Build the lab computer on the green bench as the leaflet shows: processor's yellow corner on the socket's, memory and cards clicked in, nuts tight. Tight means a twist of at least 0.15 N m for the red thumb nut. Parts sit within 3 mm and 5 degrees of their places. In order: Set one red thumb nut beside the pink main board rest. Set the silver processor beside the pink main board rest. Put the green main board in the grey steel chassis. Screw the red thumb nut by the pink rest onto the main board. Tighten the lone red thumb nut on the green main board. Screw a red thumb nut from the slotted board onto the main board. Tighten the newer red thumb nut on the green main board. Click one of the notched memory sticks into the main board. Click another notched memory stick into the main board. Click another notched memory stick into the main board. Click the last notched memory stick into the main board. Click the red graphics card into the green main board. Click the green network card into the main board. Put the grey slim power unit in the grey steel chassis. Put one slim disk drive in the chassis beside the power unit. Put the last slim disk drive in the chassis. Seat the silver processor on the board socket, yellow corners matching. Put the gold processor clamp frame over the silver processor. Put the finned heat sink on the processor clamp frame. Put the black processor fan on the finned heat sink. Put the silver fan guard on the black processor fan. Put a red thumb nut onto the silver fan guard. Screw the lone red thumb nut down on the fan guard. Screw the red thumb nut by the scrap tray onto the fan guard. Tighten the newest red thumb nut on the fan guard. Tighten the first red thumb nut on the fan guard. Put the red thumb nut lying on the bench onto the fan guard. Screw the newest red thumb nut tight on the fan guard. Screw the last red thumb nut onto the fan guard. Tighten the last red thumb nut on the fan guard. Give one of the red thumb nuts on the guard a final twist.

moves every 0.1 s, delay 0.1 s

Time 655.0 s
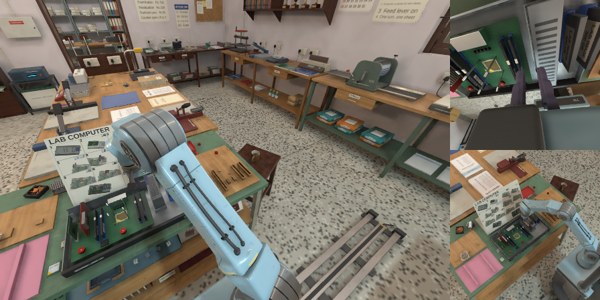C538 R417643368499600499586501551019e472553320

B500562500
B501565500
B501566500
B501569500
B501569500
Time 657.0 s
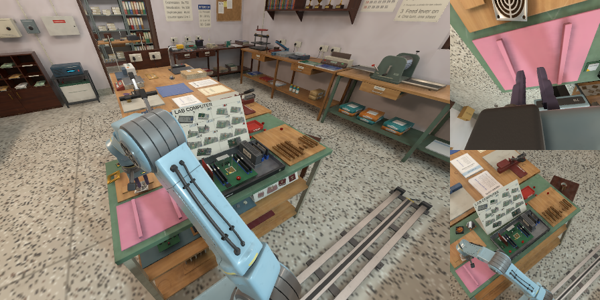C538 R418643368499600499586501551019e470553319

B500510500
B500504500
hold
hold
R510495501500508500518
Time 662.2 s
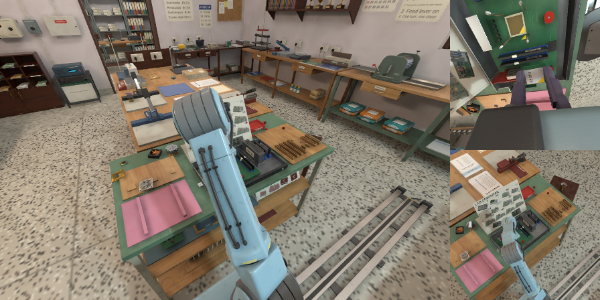C538 R504638407510599509551503414028e491547330

R528522533502500500500
R515531518
R505535505
R499532499
R500527499
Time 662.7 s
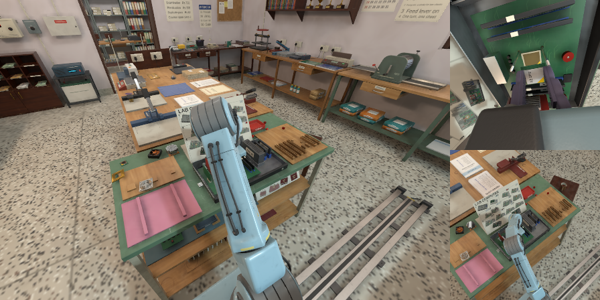C538 R514653419510599511551505414028e496558345

R500520500
R499514500
R500507499
hold
R500500500
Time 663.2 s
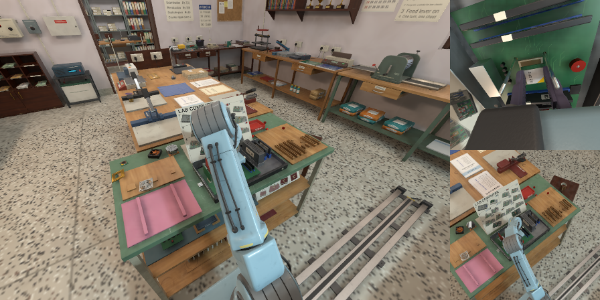C538 R514661419510599511551505414028e495562349

hold
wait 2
R500501501
R499503502
R499504502
R499504502501500500500
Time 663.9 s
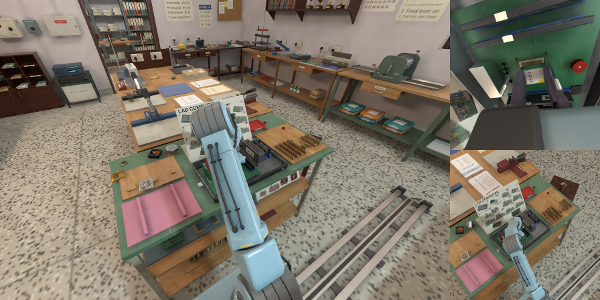C538 R514661419510599511551505414028e495563349

R499505502
R499505501
R500505501499500501500
R500504500
R500503500
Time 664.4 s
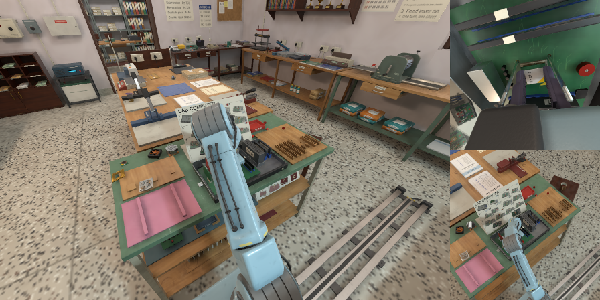C538 R514664420509599511551505414028e495565351

R499501499499500501500
R500501498499500502500
R500501498499500502500
R500500499498500501500
R500501500496500498500
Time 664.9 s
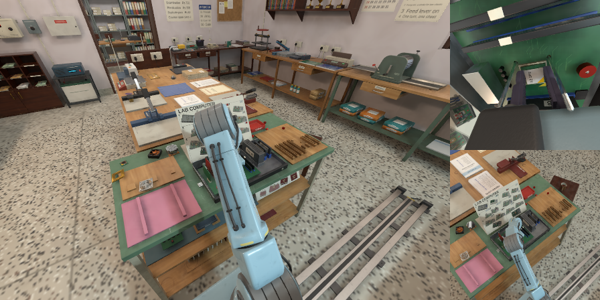C538 R513665420507599510551505414028e496565352

R500501500496500497500
hold
R500500501500500499500
hold
hold
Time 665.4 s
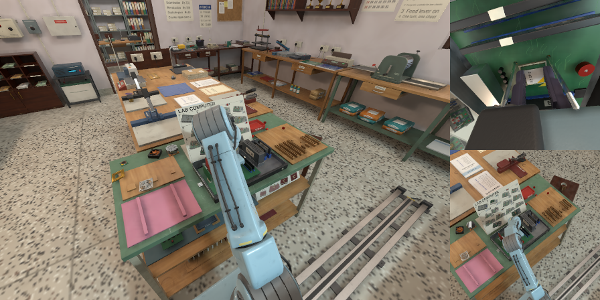C538 R514665420509599506551500414028e495567353

hold
R500500500500500500510
R500500500500500500506
hold
hold
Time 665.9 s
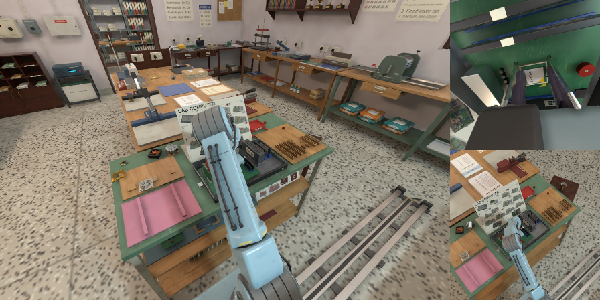C538 R514665420510599506551500414034e495567353

R499495500
R499487500
R500476500
R500464500
R500461500
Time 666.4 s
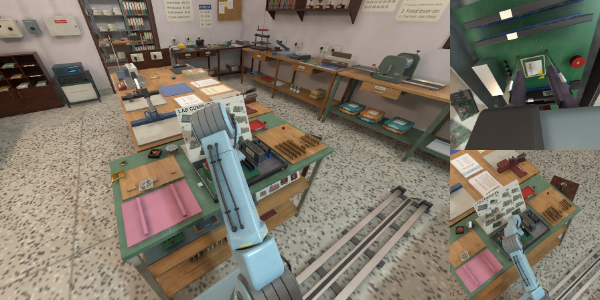C538 R513657420510599506551500414034e495564350

R500466500
R500478501
R500492500
hold
R500500500
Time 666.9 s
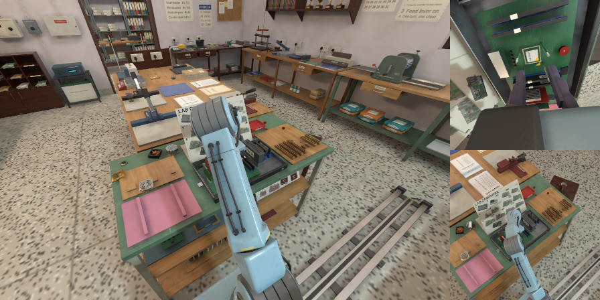C538 R513645420510599506551500414034e496558345

hold
R496495500500498500466
R490486499500494501500
R474484498501483501500
R454492496501470501500
R440498494502462501500
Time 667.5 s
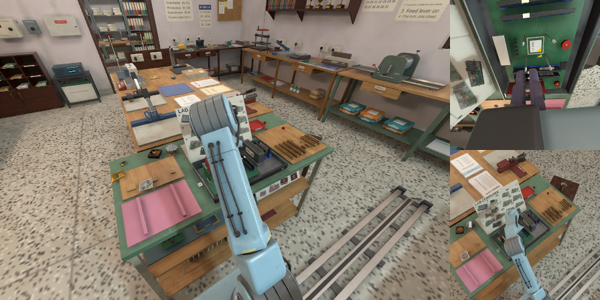C538 R505640419507599508567501425000e496555342

R438500494503460501500
R437500494504459500500
R437501494505459499500
R437500493505460499500
R438500494506460498500
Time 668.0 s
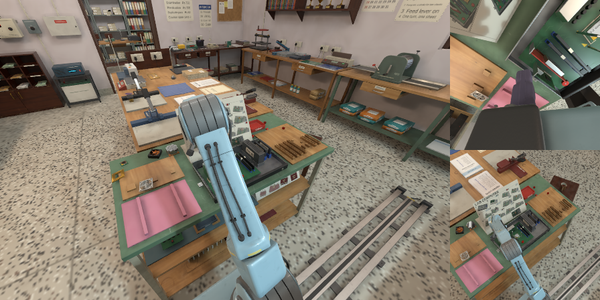C538 R471640416498598517600504493000e491553337

R438501494507460497500
R438500494508460496500
R437499493509460496500
R438500493509462495500
R438500494510462494500
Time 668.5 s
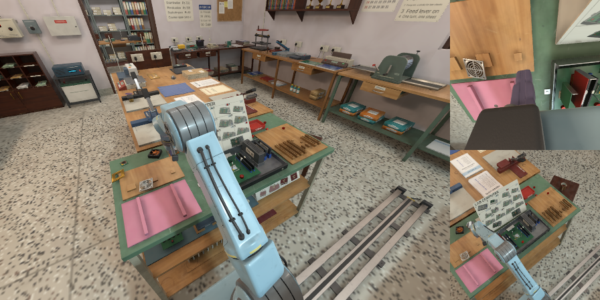C538 R436640413488596526576492564000e483557336

R436500494511461494500
R438500494512462493500
R438500494513462492500
R437500493514462492500
R438500494514463491500
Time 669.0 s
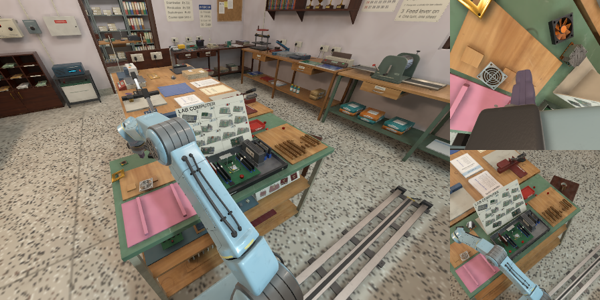C538 R402639410479591535512467594000e470567338

R439502494514464490500
R443506494514468491500
R453514495513473493500
R472530497508484495500
R489539500503494498500
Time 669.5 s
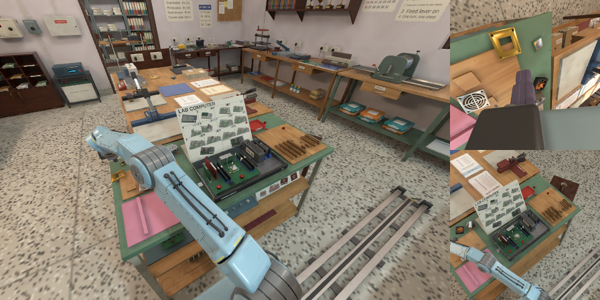C538 R372644406470586542453449572000e454588338

R497533501501498500500
R500522501
R501509501
hold
hold
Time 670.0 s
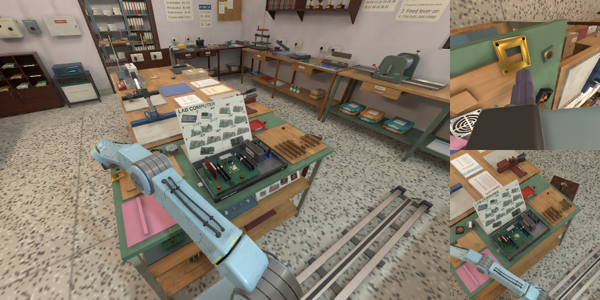C538 R371656407470586542450448570000e451596339

R501505500
R502511500
R502517501500501500500
R502520500
R501516500
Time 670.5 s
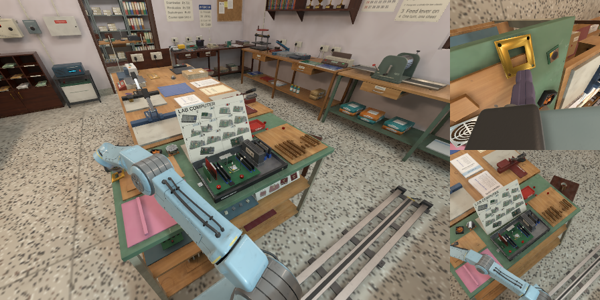C538 R372662407470586542451448570000e451597339

R501509500
R501504500
R500503500
R500502500
hold
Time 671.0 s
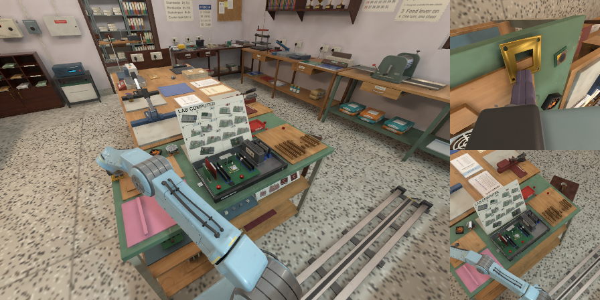C538 R372666407470586542451448570000e451599339

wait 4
R500501500
hold
R500502500
R501503500
R505503500
R510503500
R512503501
R513503501
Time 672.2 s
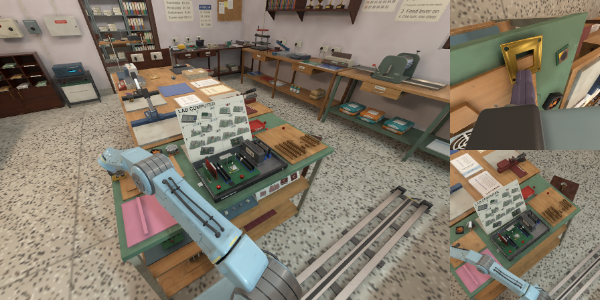C538 R374666407470585542451448570000e452596340

R513503501
R514502501
R513502501
R513502501
R512503501
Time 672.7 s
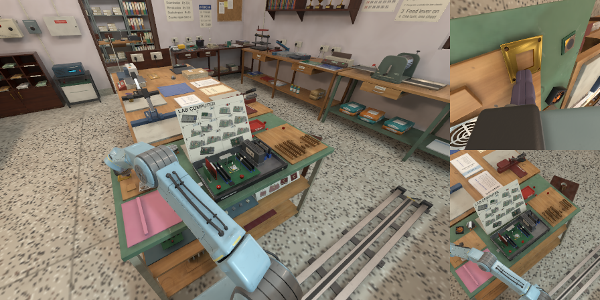C538 R380666407470585542451448570000e455590340

R513503501
R513502501
R513502501
R513502500
R513502500
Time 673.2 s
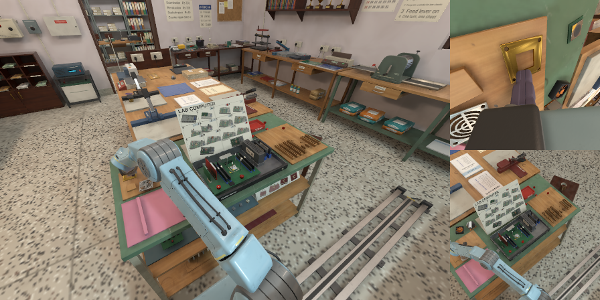C538 R387666407470585542451448570000e459585341

R513502500
R512502501
R512502501
R513502501
R514502501
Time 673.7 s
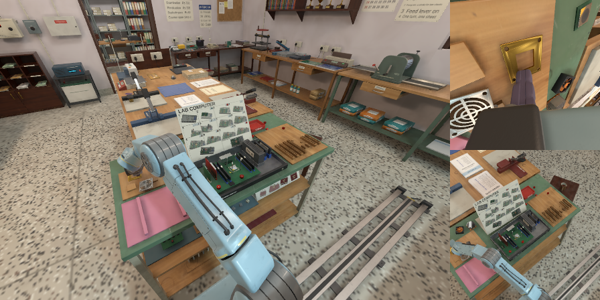C538 R393666407470585542451448570000e462580341

R513502500
R512502500
R512502501
R508502501
hold
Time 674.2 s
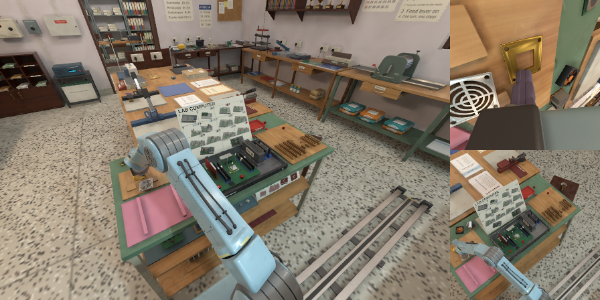C538 R399666407470585542451448570000e465576341

hold
R499490498496501499540
R498481496491502497540
R498485493486503495540e505504508
R496495490480504493540e496515507
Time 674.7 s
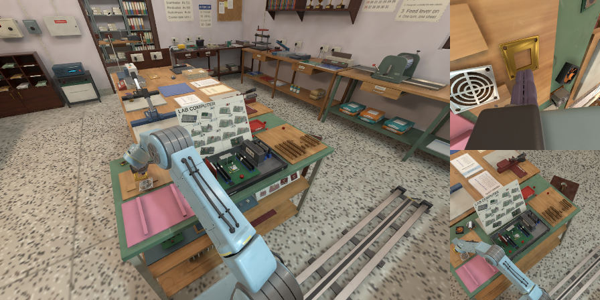C538 R400662406472588537451453574004e468575343

R495500488478505493540e490523508
R495500487478505493540e488528508
R495500488480504493527
R496500490484503494500
R498500494490502496500
